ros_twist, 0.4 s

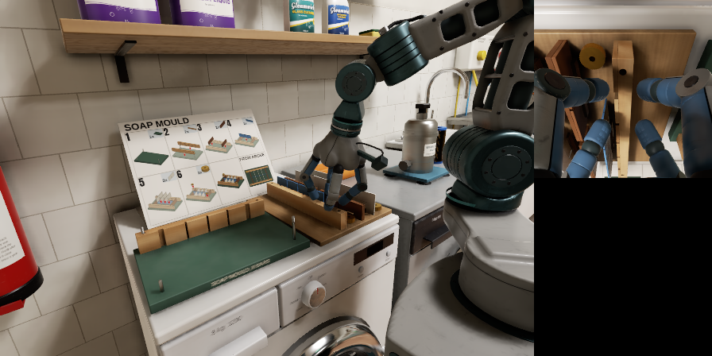R 408 -9 79, 27 -2 -96, 73 66 19, 45, tips 0 -32 157, 32 0 157, 0 32 157, -32 0 157. Base. Camera 7 466 327, 76 -57 -30, -61 -79 -7

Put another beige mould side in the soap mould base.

twist: {linear: {x: 0.000, y: 0.001, z: -0.060}, angular: {x: 0.00, y: 0.00, z: 0.00}}
gripper: {position: 0.035}
thumb: {thumb_x: 0.000, thumb_y: 0.003, thumb_z: 0.000}
index: {index_x: -0.004, index_y: 0.000, index_z: -0.001}
middle: {middle_x: 0.000, middle_y: -0.003, middle_z: -0.001}
ring: {ring_x: 0.006, ring_y: 0.000, ring_z: -0.001}
cmd_vel: {linear: {x: 0.000, y: 0.000}, angular: {z: 0.000}}
